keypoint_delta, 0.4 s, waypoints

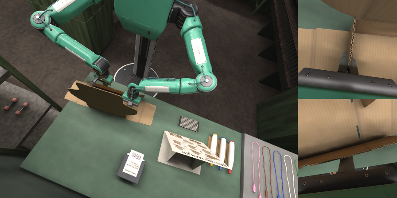R -173 820 480, -1 100 0, -93 -1 36, 0. L -3 846 328, -12 93 -35, -94 1 34, 3. Base. Camera 864, 14 89 43, 99 -15 0

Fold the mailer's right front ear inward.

R522501517501499499501499499 L500513500502502506493502508 B500499500
